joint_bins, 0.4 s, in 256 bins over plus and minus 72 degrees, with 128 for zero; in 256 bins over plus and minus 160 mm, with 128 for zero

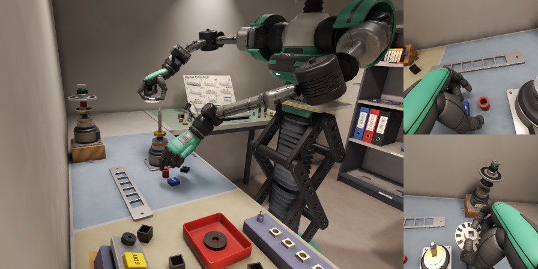R joints 91 67 -103 113 47 -52 95, 531 -234 232, 15 33 -93, 91 -42 0, 10, tips 18 29 106, 18 64 108, 6 45 63, -10 43 56, -22 42 51. L joints 68 17 -104 81 -158 57 -58, 531 -40 54, 13 -35 -93, -94 -34 0, 34, tips 15 -13 124, 15 -81 126, 6 -43 74, -10 -40 66, -21 -39 60. Torso joints 349. Base. Camera 798 660 408, -46 -83 -31, -88 47 5

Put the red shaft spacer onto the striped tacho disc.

126 126 129 136 123 121 137 0 128 127 129 128 130 129 128 128 128 128 128 128 128 128 128 128 128 128 128 128 128 128 89 128 128 128 128 128 128 128 128 128 128 128 128 128 128 128 128 128 128 128
